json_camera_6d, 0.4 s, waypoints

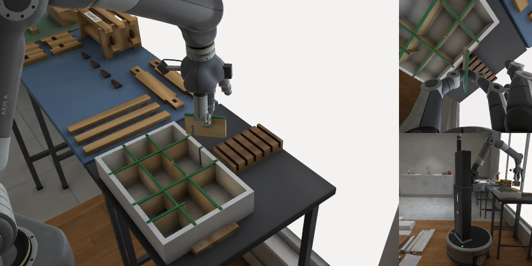R 18 -40 1046, 8 73 67, 23 -67 70, 0, tips 0 -11 175, 30 94 176, 0 10 177, -30 108 170. Base. Camera 800, -6 -78 -62
{"arm": {"position": [0.018, -0.040, 1.046], "rotation": [-0.970, -0.097, 0.224, 0.230, -0.672, 0.704], "gripper": 0.000, "thumb": [0.000, -0.011, 0.175], "index": [0.030, 0.094, 0.176], "middle": [0.000, 0.010, 0.177], "ring": [-0.030, 0.108, 0.170]}, "base": [0.000, 0.000, 0.000]}

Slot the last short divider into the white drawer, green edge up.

{"arm": {"position": [-0.019, -0.031, 1.039], "rotation": [-0.948, 0.238, -0.212, -0.318, -0.640, 0.700], "gripper": 0.000, "thumb": [0.000, 0.016, 0.158], "index": [0.030, 0.094, 0.176], "middle": [0.000, -0.033, 0.148], "ring": [-0.030, 0.108, 0.170]}, "base": [0.000, 0.000, -0.001]}
